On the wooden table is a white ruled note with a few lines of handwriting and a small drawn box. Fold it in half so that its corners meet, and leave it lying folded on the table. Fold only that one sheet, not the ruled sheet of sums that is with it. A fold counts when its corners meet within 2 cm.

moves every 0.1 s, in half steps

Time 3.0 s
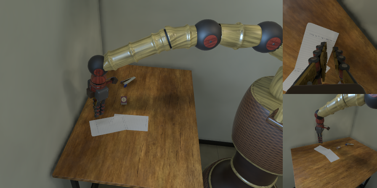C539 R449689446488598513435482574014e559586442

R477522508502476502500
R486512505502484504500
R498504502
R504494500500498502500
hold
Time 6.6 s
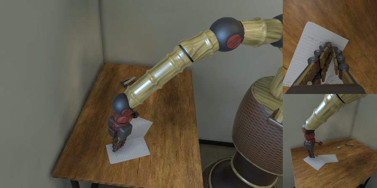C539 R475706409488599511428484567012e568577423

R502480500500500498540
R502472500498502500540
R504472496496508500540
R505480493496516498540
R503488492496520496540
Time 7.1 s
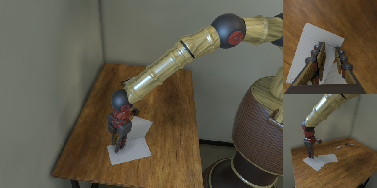C539 R475702408490599509433486573026e568574424

R505492491496522496540
R505494491494522497540
R505494491494520497540
R507496491494520497540
R507500491496520496540
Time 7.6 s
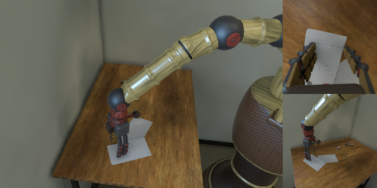C539 R476702406495600506448492585071e567576424

R505502491496520496540
R505504491494520497540
R505506491494522497500
R507508491494522497500
R507510491496520496500
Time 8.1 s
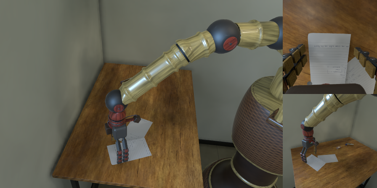C539 R477704404499600502463498593110e566579424

R505508493496518498500
R504504496496512498500
hold
hold
hold
R504496500
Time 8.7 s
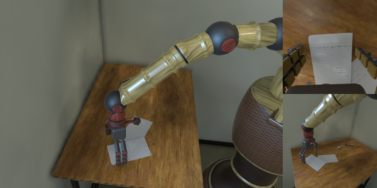C539 R477706403500600500472501596115e565581424

R506494499
R508492499
hold
hold
hold
hold
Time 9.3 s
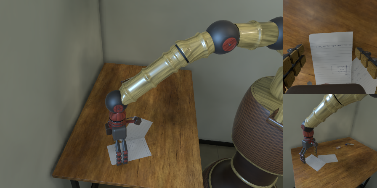C539 R478705403500600500472501596115e565580424

R505486506500500502460
R507476511500500502460
R510472515500498500460
R512476515502498500500
R512480519502500500460
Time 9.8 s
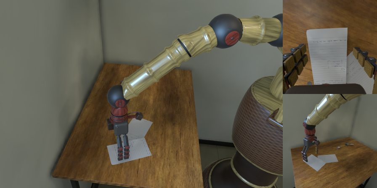C539 R479701406500600500471500596103e567575426

R512484521500500500460
R512490525500498500460
R514492525500498500460
R514494525500500500462
R515494527
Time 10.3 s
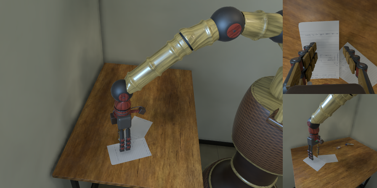C539 R482699412500600500470500596058e569571429

R515498527
R514500523
R512506517
R507514511
R505520506
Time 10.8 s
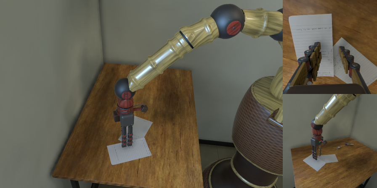C539 R484702417500600500470500596043e569570432

R502520502
R502516500
R502514500
hold
hold
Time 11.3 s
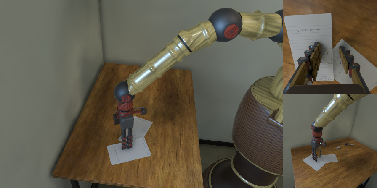C539 R484705417500600500470500596043e568573432

R504504502502500500512
R503506506502500500524
R501506510
R501508514500500500535
R502508516
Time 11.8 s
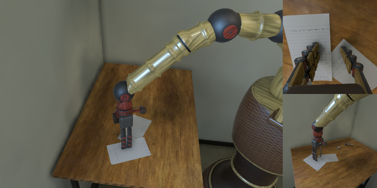C539 R483706419500600500470500596052e567573432

R502510516502500502539
R501510514
R501512512500500500531
R501512512
R501510514502500500523
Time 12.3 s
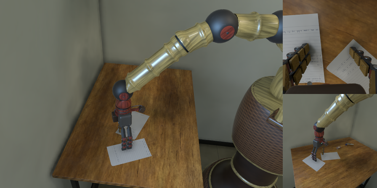C539 R482707422500600500470500596095e566575434

R503510514
R503508512500500502515
R503508512
R501508512502500500507
R501504510
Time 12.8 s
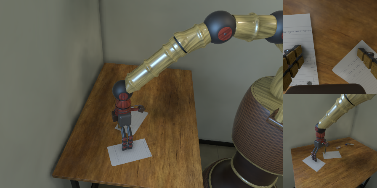C539 R481710425500600500470500596122e566576436

R501504508
hold
hold
R504504502
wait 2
R504492502
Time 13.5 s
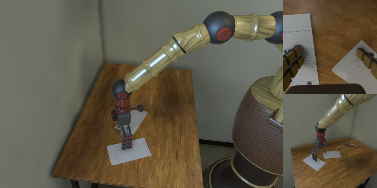C539 R481710426500600500471500596122e565577436

R506478503500498502460
R507456509500490502460
R510440519500480500460
R516448537502474500460
R524466556502470500460
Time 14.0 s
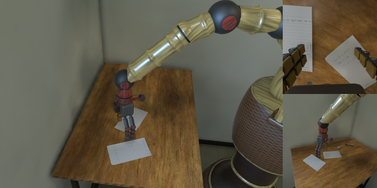C539 R483700432499600501457499590108e568569439

R525484566500466500460
R523490568500466500460
R527496568502466498460
R525494566502468500464
R524502560500472500500
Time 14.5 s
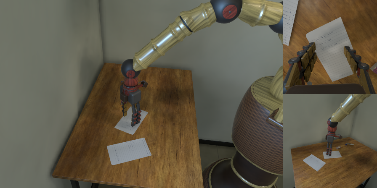C539 R489699450499600500431499573062e571563448

R521510552500476500500
R515524533502486500500
R505528512502494500500
R502526498
R502520498500502500500
